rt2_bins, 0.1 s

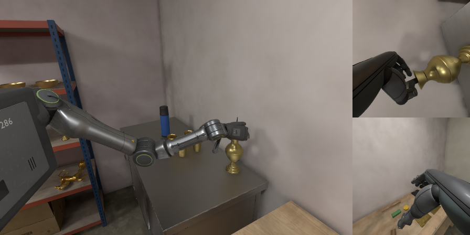R 607 -425 500, 61 44 -66, 76 -57 33, 114, tips 18 -13 147, 25 124 148, 5 125 149, -15 125 145, -33 123 122. L 908 422 236, 29 88 -37, -94 33 6, 5, tips 20 -39 128, 21 -72 130, 8 -52 86, -12 -49 75, -25 -46 69. Camera 527 -390 653, 7 94 -34, 99 -10 -5

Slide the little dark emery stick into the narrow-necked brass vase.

0 128 128 128 128 128 128 0 128 128 128 128 128 128 128 128 128 128 128 128 128 128 128 128 128 128 128 128 128 244 128 128 128 128 128 128 128 128 128 128 129 129 128 128 128
